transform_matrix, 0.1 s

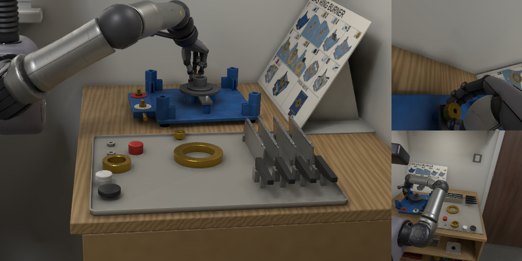R 503 141 67, -1 0 -100, 68 73 -1, 14, tips 2 27 102, 21 51 104, 5 57 105, -8 35 49. Base. Camera 290 -1520 549, 13 93 -36, 99 -13 2
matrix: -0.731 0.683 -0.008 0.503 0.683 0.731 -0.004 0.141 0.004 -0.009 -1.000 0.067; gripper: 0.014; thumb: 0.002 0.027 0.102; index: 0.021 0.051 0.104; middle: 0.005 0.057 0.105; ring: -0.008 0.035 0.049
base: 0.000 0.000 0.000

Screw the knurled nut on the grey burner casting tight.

matrix: -0.374 0.927 -0.004 0.504 0.927 0.374 -0.005 0.140 -0.003 -0.006 -1.000 0.068; gripper: 0.000; thumb: 0.020 0.049 0.094; index: 0.018 0.044 0.102; middle: 0.005 0.045 0.100; ring: -0.008 0.035 0.047
